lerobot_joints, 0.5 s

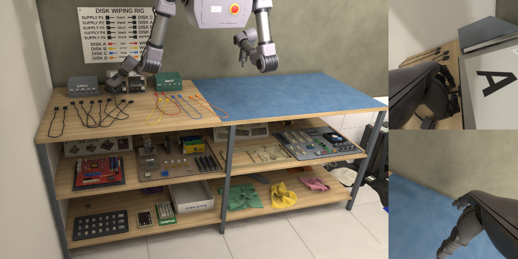R joints -27 6 134 -9 -72 24, 321 -321 187, 0 0 -100, 94 -34 0, 96, tips 15 -12 123, 26 105 124, 5 106 125, -16 106 122, -40 102 103. L joints -4 15 77 -23 -76 118, 367 501 28, 20 4 -98, 29 -96 2, 6, tips 16 -32 108, 22 -61 109, 5 -44 74, -11 -40 65, -27 -38 59. Torso joints 664. Base. Camera -1450 555 736, 84 -27 -47, -29 -96 3
{"right_j1.pos": -26.8, "right_j2.pos": 6.0, "right_j3.pos": 133.7, "right_j4.pos": -9.3, "right_j5.pos": -72.5, "right_j6.pos": 24.3, "right_grip.pos": 100, "right_thumb_x.pos": 15.0, "right_thumb_y.pos": -12.0, "right_thumb_z.pos": 123.1, "right_index_x.pos": 25.9, "right_index_y.pos": 105.4, "right_index_z.pos": 124.4, "right_middle_x.pos": 5.0, "right_middle_y.pos": 106.3, "right_middle_z.pos": 125.3, "right_ring_x.pos": -16.1, "right_ring_y.pos": 106.2, "right_ring_z.pos": 121.7, "right_little_x.pos": -39.7, "right_little_y.pos": 102.0, "right_little_z.pos": 103.2, "left_j1.pos": -3.8, "left_j2.pos": 15.4, "left_j3.pos": 77.5, "left_j4.pos": -22.5, "left_j5.pos": -76.3, "left_j6.pos": 117.9, "left_grip.pos": 6, "left_thumb_x.pos": 15.7, "left_thumb_y.pos": -31.7, "left_thumb_z.pos": 108.2, "left_index_x.pos": 22.1, "left_index_y.pos": -60.9, "left_index_z.pos": 109.5, "left_middle_x.pos": 5.0, "left_middle_y.pos": -43.7, "left_middle_z.pos": 73.5, "left_ring_x.pos": -11.4, "left_ring_y.pos": -40.5, "left_ring_z.pos": 65.4, "left_little_x.pos": -27.0, "left_little_y.pos": -37.6, "left_little_z.pos": 59.4, "t1.pos": 663.6, "forward.pos": 0.0, "left.pos": 0.0, "turn_left.pos": 0.0}

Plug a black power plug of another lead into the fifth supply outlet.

{"right_j1.pos": -26.9, "right_j2.pos": 6.0, "right_j3.pos": 133.7, "right_j4.pos": -9.3, "right_j5.pos": -72.5, "right_j6.pos": 24.3, "right_grip.pos": 100, "right_thumb_x.pos": 15.0, "right_thumb_y.pos": -12.0, "right_thumb_z.pos": 123.1, "right_index_x.pos": 25.9, "right_index_y.pos": 105.4, "right_index_z.pos": 124.4, "right_middle_x.pos": 5.0, "right_middle_y.pos": 106.3, "right_middle_z.pos": 125.3, "right_ring_x.pos": -16.1, "right_ring_y.pos": 106.2, "right_ring_z.pos": 121.8, "right_little_x.pos": -39.7, "right_little_y.pos": 102.0, "right_little_z.pos": 103.2, "left_j1.pos": -7.3, "left_j2.pos": 18.1, "left_j3.pos": 83.7, "left_j4.pos": -19.6, "left_j5.pos": -78.8, "left_j6.pos": 117.1, "left_grip.pos": 5, "left_thumb_x.pos": 15.8, "left_thumb_y.pos": -31.8, "left_thumb_z.pos": 108.2, "left_index_x.pos": 22.2, "left_index_y.pos": -61.1, "left_index_z.pos": 109.4, "left_middle_x.pos": 5.0, "left_middle_y.pos": -43.6, "left_middle_z.pos": 73.3, "left_ring_x.pos": -11.4, "left_ring_y.pos": -39.7, "left_ring_z.pos": 66.2, "left_little_x.pos": -27.3, "left_little_y.pos": -37.3, "left_little_z.pos": 59.8, "t1.pos": 663.6, "forward.pos": 0.1, "left.pos": 0.0, "turn_left.pos": 0.0}
